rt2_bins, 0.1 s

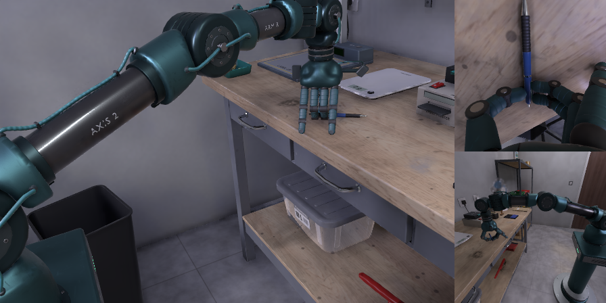R 764 268 855, -2 -1 -100, -67 -75 2, 7, tips 0 -15 128, 35 94 137, 12 10 130, -12 10 130, -35 93 137. Camera 176 -582 1280, 32 84 -44, 91 -40 -11

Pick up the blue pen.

0 118 123 129 128 128 138 255 128 128 128 128 128 128 128 128 128 128 128 128 128 128 128
